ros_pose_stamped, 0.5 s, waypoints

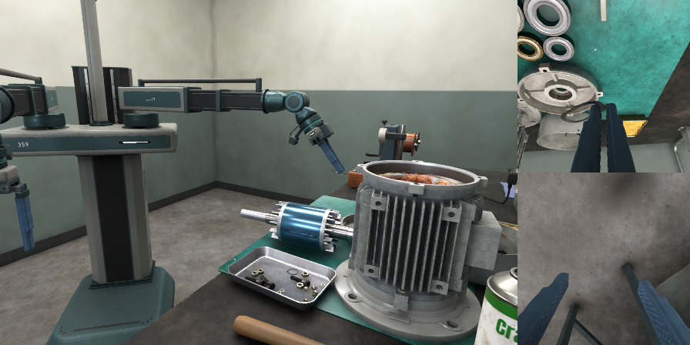R 788 15 901, 0 0 -100, 0 100 0, 80. L 541 782 950, 41 45 -79, -75 67 0, 5. Camera 1383 345 1164, -95 21 -24, 22 98 1
right_pose: {position: {x: 0.7883, y: 0.0151, z: 0.9013}, orientation: {x: 0.000, y: -1.000, z: 0.000, w: 0.001}}
right_gripper: {position: 0.0800}
left_pose: {position: {x: 0.5414, y: 0.7818, z: 0.9503}, orientation: {x: -0.387, y: 0.864, z: 0.130, w: 0.294}}
left_gripper: {position: 0.0053}

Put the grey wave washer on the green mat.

right_pose: {position: {x: 0.7884, y: 0.0154, z: 0.9006}, orientation: {x: 0.000, y: -1.000, z: 0.000, w: 0.001}}
left_pose: {position: {x: 0.4094, y: 0.8339, z: 0.9352}, orientation: {x: -0.393, y: 0.880, z: 0.109, w: 0.244}}
left_gripper: {position: 0.0063}
